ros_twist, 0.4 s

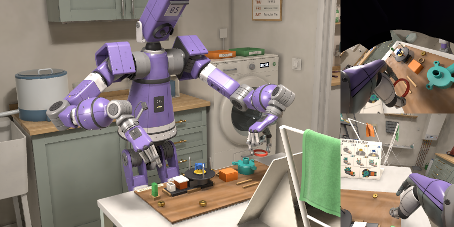R 478 -253 165, 12 45 -89, 96 -27 0, 23, tips 15 21 125, 15 74 125, 6 43 74, -10 40 66. L 534 155 137, 18 -3 -98, 21 98 0, 33, tips 15 -14 125, 15 -79 126, 6 -43 72, -10 -40 64. Base. Camera 1665 -889 665, -84 49 -24, 51 86 -3

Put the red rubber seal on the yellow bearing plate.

right_twist: {linear: {x: 0.000, y: 0.000, z: 0.000}, angular: {x: 0.00, y: 0.00, z: 0.00}}
right_gripper: {position: 0.023}
right_thumb: {thumb_x: 0.000, thumb_y: 0.000, thumb_z: 0.000}
right_index: {index_x: 0.000, index_y: 0.000, index_z: 0.000}
right_middle: {middle_x: 0.000, middle_y: 0.000, middle_z: 0.000}
right_ring: {ring_x: 0.000, ring_y: 0.000, ring_z: 0.000}
left_twist: {linear: {x: -0.094, y: -0.192, z: 0.039}, angular: {x: 0.00, y: 0.02, z: -0.42}}
left_gripper: {position: 0.031}
left_thumb: {thumb_x: 0.000, thumb_y: 0.000, thumb_z: 0.000}
left_index: {index_x: 0.000, index_y: 0.000, index_z: 0.000}
left_middle: {middle_x: 0.000, middle_y: 0.000, middle_z: 0.000}
left_ring: {ring_x: 0.000, ring_y: 0.000, ring_z: 0.000}
cmd_vel: {linear: {x: 0.000, y: 0.000}, angular: {z: 0.000}}
